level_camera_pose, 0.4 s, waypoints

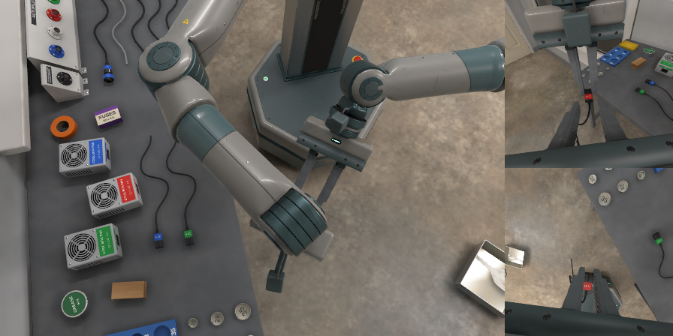R 72 798 151, 6 99 12, -89 0 46, 17. L 101 777 206, -36 64 -68, -89 -3 45, 36. Camera 956, 0 94 35, 100 0 0
R518699288506599512411500546017 L525694302464564432411497545036

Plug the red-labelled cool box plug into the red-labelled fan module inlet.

R518699288506599512411500546000 L522701295465564431410500545036
